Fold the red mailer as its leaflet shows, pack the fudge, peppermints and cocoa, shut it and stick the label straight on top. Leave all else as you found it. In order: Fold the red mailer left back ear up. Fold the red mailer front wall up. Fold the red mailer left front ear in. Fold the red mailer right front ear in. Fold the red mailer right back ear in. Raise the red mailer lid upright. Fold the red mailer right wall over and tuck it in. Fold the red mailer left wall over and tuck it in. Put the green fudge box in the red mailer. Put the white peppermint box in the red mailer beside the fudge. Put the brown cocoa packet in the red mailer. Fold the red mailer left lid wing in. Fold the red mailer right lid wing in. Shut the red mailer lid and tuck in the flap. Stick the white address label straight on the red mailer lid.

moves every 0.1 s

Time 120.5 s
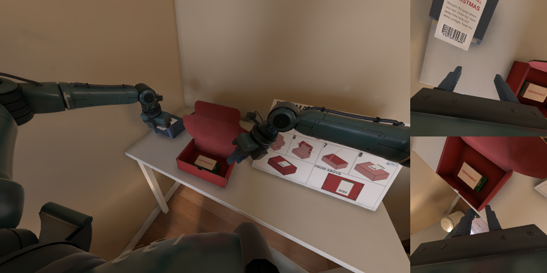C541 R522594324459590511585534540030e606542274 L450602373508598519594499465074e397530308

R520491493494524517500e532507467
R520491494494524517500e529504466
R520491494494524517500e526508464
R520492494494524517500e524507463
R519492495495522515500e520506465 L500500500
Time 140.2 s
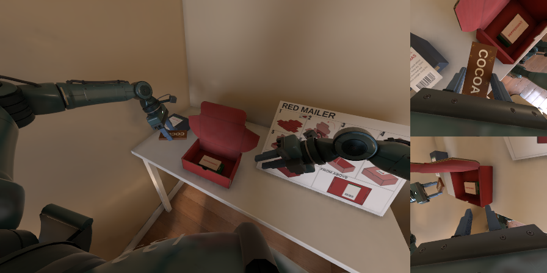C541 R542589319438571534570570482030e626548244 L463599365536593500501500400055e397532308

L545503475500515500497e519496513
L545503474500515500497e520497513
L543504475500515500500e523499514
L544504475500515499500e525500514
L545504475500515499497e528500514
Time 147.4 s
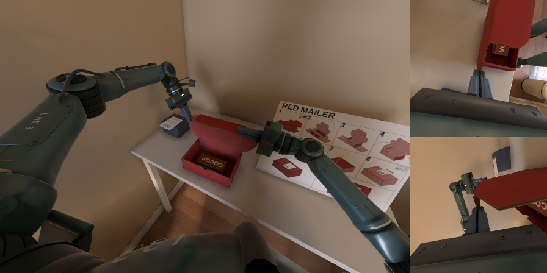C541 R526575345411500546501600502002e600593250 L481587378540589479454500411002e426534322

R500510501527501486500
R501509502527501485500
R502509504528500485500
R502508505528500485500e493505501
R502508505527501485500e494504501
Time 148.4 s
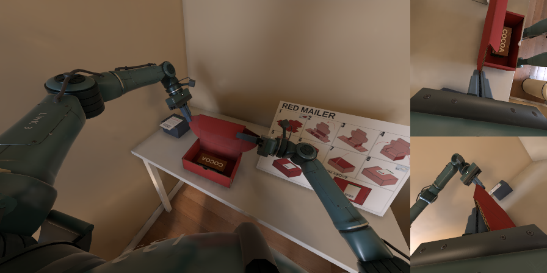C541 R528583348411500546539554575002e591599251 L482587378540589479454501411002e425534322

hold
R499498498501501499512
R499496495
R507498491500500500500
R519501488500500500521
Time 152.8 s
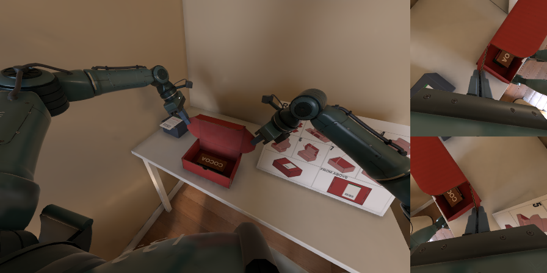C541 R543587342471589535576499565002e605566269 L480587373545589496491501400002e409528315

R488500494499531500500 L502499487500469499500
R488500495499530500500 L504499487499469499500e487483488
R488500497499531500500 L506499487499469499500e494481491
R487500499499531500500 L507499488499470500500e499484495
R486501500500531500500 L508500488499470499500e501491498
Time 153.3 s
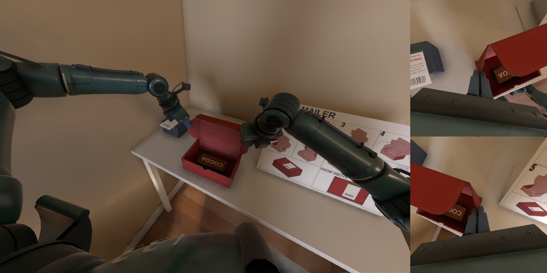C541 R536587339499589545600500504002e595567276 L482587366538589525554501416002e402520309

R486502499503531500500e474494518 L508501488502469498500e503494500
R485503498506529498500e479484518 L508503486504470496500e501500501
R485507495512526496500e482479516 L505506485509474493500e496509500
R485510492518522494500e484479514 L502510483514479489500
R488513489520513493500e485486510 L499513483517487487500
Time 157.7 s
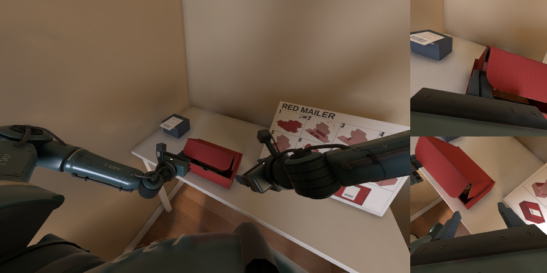C541 R533591314484581557582479553084e599502266 L481604350542523588591495458002e393555304

R499491505484484492500e488478491
R495491510485483493500e497499502
R493491512484483495489e505518512
R487492519483482496500e498527523
R478492527482480497500
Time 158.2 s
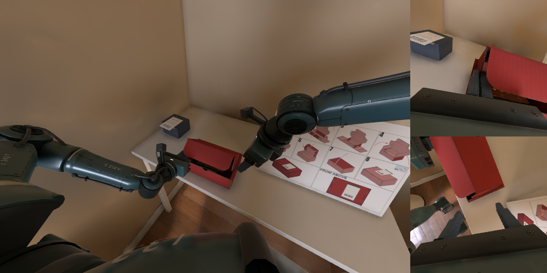C541 R529585321482595525559490580073e597503269 L481604350541523588591495458002e392555304

R466494529486483498500
R457497527493491500500
R456501524497497500500e456511525
R458505522499499500489e457510520
R471510515499500501500e471511514
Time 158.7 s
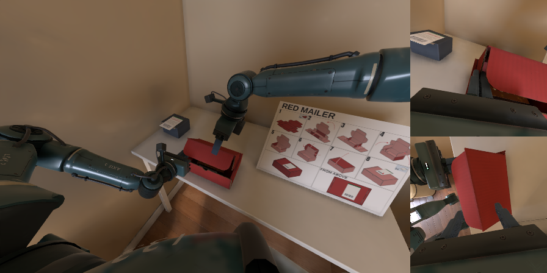C541 R508584335481598506544503590067e575512285 L481604350542523588591495458002e393555303

R487515507
R498517502498501502500
R500517500
R500512500499500501500
hold
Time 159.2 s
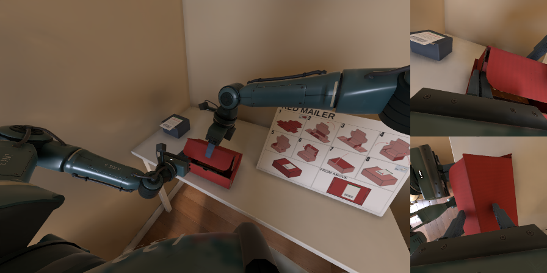C541 R504592336478598503545507589062e572519288 L481604350542523588591495458002e393555303

hold
R500500500500500500500 L500500500500500499518
hold
hold
hold
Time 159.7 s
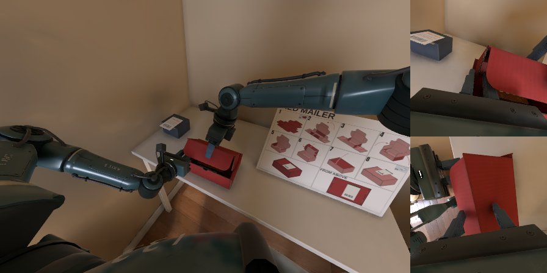C541 R504593336478597503545508589062e572519289 L481604350542523588591494458020e393555303

L500500499
L496497491
L491494480
L483494480500499500500
L476495488500499500508
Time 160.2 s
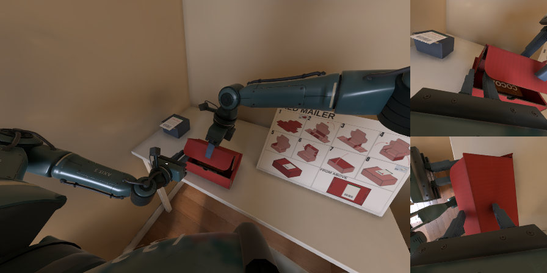C541 R504593336478597503545508589062e572519289 L478603344542523588591494458020e388555299

L471495505502500503500
L469495523503501507500
L474493537505503511500
R500500500500500500495 L481491543507504516500e494486494
R500502499504500498500 L484489540509505521500e498487499
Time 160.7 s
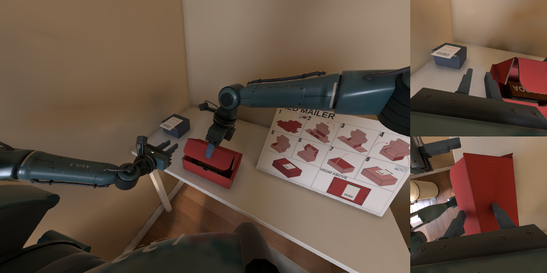C541 R504592336478597503545508589061e572519289 L463599356540523589589513456028e379548289

R500504498509501495493 L483488531510505524500
R499505496511501494500 L482489518511505525500
R499504496512500494494 L483491509511506526500
R500505497513500493500e485478494 L485494505511506527500
R500507499514501492494 L485496505511506527500
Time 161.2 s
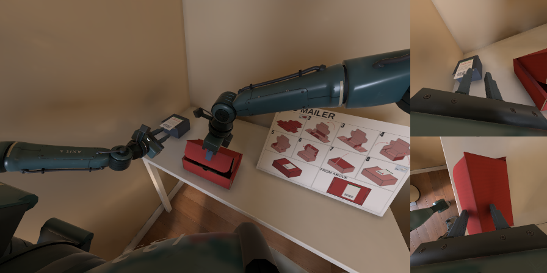C541 R504594335489596524545483588049e568509286 L454593366538524589565561455028e376544284

R501507500514501493500 L484499508511506527500
R501507500513500494497 L485502512512507527500
R501507500512500494500e485496499 L485505516512507526500
R500507500511500493500e490504503 L483508520511506526500
R500507500510500494500e493508505 L484509522511506526500
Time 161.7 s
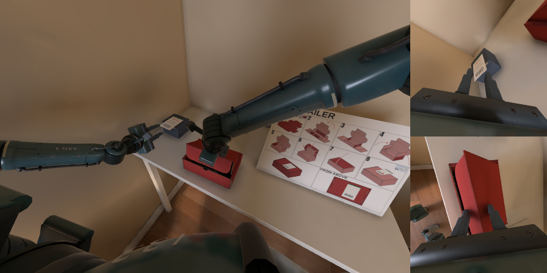C541 R504598335501588547541456580041e558504285 L445595374536524590520592467028e375543283

R500507499509500495500e496511506 L485510522510505525500
R500507499508500496500e497512506 L488509517508504519500
R499508498506500497500e496511505 L491505512506503513500e502505502
R499508498504501498500e497511505 L495503505503502507500
R499508498502500499505e499511505
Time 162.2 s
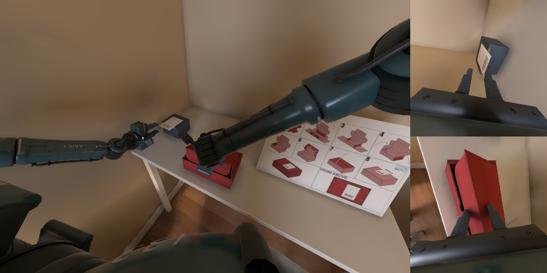C541 R503601334507580559538443573041e556510287 L439598382535524590487597479028e377544286

R499507497502500499500e500510504 L500500501
R499508497e501511504
R499506498e501509503
R499503499500500500500e501505502
hold
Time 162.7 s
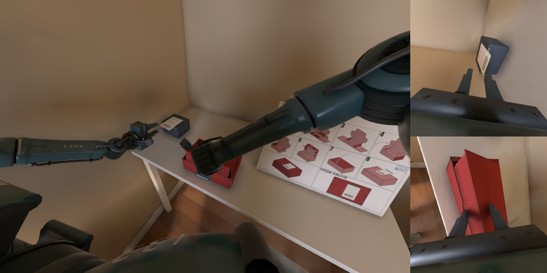C541 R503604333508578561537440571047e556514289 L439598382535524591487597480028e377544286

hold
R500501499492500503503
R500500499486500507506
R500499501484500509500
R500499501484500508504
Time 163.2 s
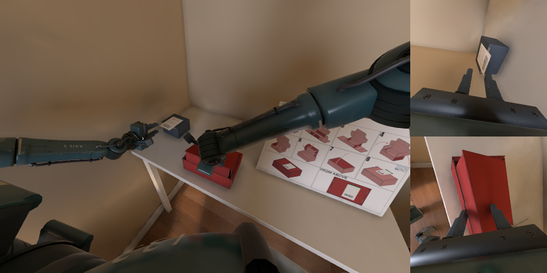C541 R503604333501588548541456580053e563515289 L439598382535524590487597480028e377544286

R499498500485500508500
R499498500485500508505 L500500500
R499500499485500508500
R499502497485500508510
R498507495486500507500e508517502
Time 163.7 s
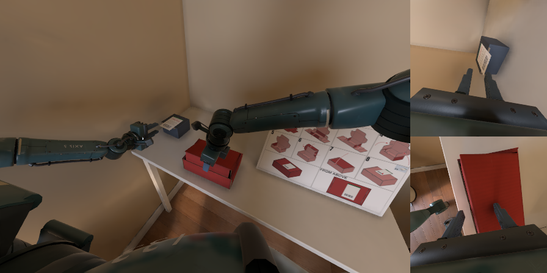C541 R502604332487597521545487588071e572523290 L439598382535524591487597480028e377544286

R498511495488500506500e505516502
R498513495493500504500
R498513496
R498513497
R499510497
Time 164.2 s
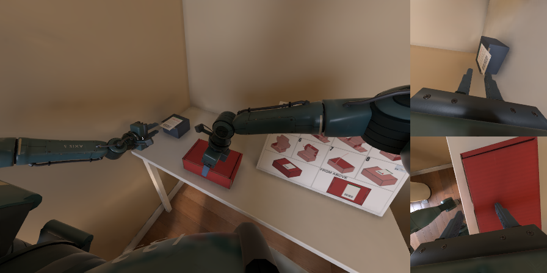C541 R502609330481598510546500589072e573529291 L439598382535524591487597480028e377544286

R500497498499500499503
R500484499
R499476501
R500477500
R500486500
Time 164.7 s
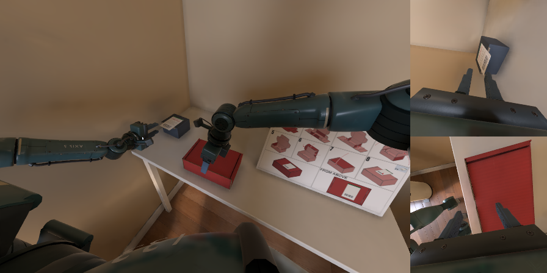C541 R501602330482598509546500589075e574525290 L439598382535524591487597480028e377544286

hold
hold
hold
R511499504498512502493e507495497 L504507506500501500500
R522497507495525503500 L507514512500503500500
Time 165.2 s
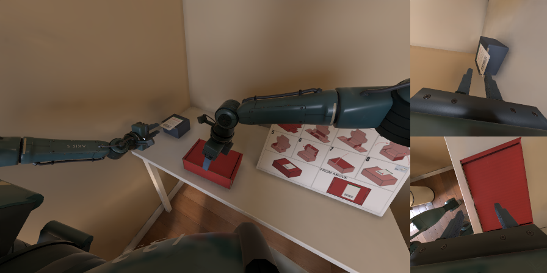C541 R505600331481598510557503582068e575524289 L440600384537524590487597480028e378545288

R527496508494529503493 L509515515500504500500
R526497507494529503500 L508514515500503500500
R525497507495528503493 L507509513500502500500
R525497508495528504500e515494492 L507505511
R526496508494528504493 L507503510
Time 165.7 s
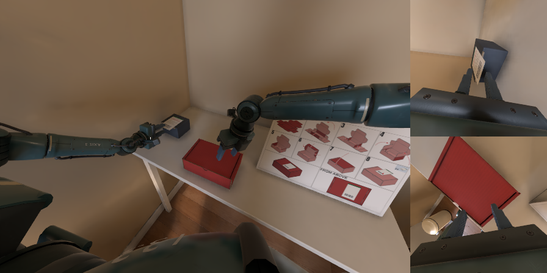C541 R519598335480597510591515539052e585521285 L445605391541523588487597480028e383548295

R525496508494528503500 L507502510
R525496508494528503493 L507501510
R525496507495528503500 L507501509
R525497507495528503493e511494492 L504501506
R525497508494528503500e509494493
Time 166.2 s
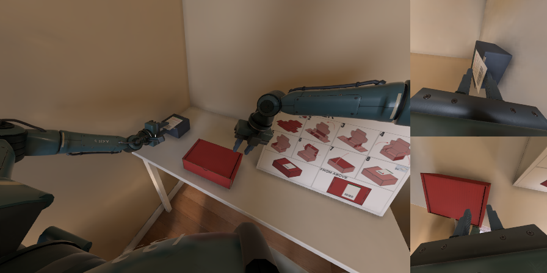C541 R533596339479597511596523485035e592520281 L448606395541523588487597480028e387549300

R525496508494529503495e510496493 L499500500
R523497507495526503500e509497493 L499500499500500500493
R515498505497516502500
L500500500
L500500501500500500493
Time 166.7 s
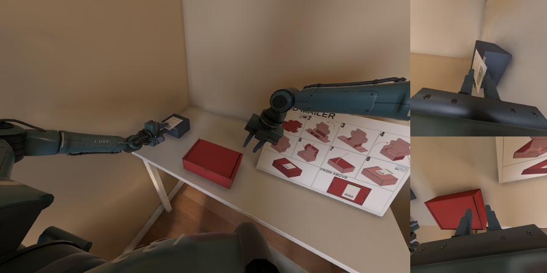C541 R541595342478597511586524455030e595518278 L448606395540523588487597480017e387549299

hold
L500500500500500500495
hold
L500500500500500500497
hold
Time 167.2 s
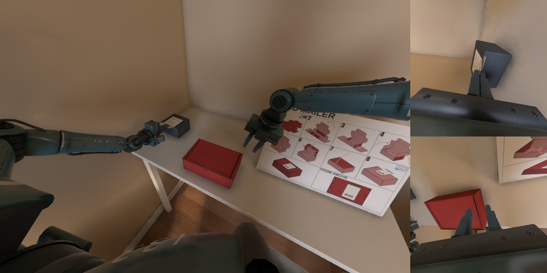C541 R541595342479597511586524455030e595518278 L448606395541523588487597480001e387549299

hold
L500500500
hold
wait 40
L499495499
L498489497
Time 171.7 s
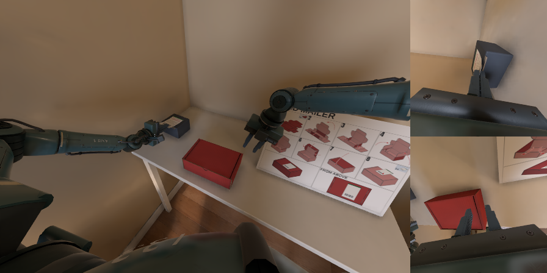C541 R541595342479597511586524455030e595518278 L447605395541523588487597480001e387549299

L497485495
L497482494
L495477492
L495473488
L504472482
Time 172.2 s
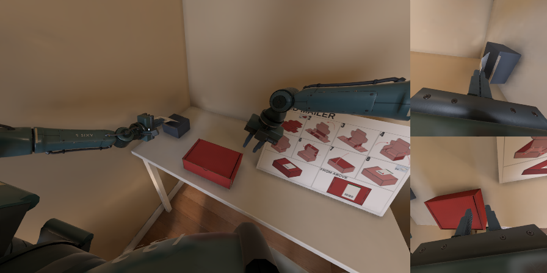C541 R541595342479597511586524455030e595518278 L445592390540524589487597480001e381544292

L515475476500499500500
L526482473499498501500
L533488472499498501500
L537491471499498501500
L537493470
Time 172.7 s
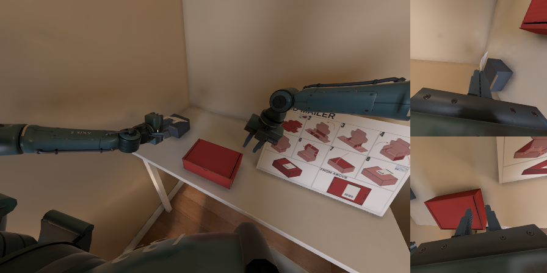C541 R541595342479597511586524455030e595518278 L461584374537526589486596478001e380540292

L537494471499498500500
L538496470499498500500e521496525
L537499470499498501500
L537502470499498501500
L537505470499498501500
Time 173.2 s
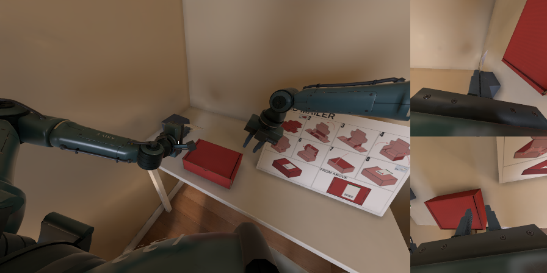C541 R541595342479597511586524455030e595518278 L482584357533528590485596475001e392540305

L537507471499498500500e544508532
L536509471499498500500e549510530
L536510470500497501500
L534511472
L532511474499498500500
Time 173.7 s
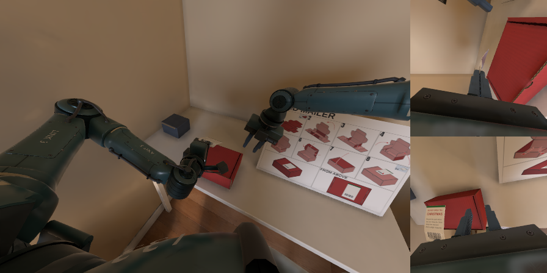C541 R541595342479597511586524455030e595518278 L500589342529529591486595474001e419547320

L523509481e537515508
L515506488e524508504
L506503495
hold
hold
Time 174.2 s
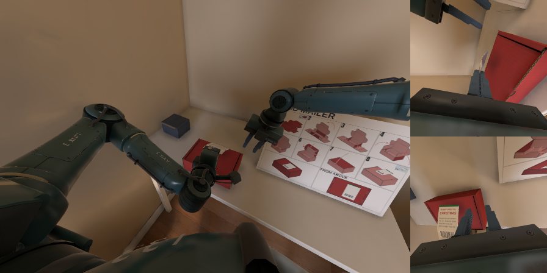C541 R541595342479597511586524455030e595518278 L508592337528530591486595473001e431552323

L505505498500496500500
L509510496500493500500
L507513496
R498500500 L502513498
R489502504499500498500 L498512498
